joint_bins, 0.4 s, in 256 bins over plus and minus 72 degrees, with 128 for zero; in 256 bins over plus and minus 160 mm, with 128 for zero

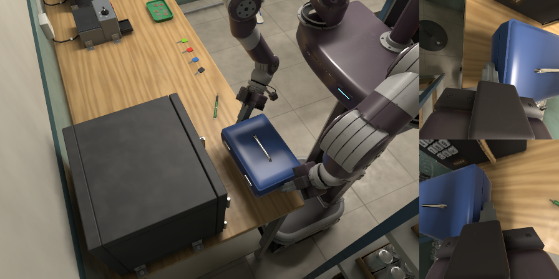R joints 10 54 65 93 -33 -72 5, 333 -118 104, 60 43 -68, 25 -90 -35, 0. L joints 14 61 42 112 -29 -63 6, 318 154 101, 46 -33 -83, -8 -94 33, 0. Torso joints 896. Camera 690 428 982, -22 -50 -83, -92 40 0

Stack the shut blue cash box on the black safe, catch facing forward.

126 94 121 158 130 135 137 0 124 97 117 151 123 144 141 0 128
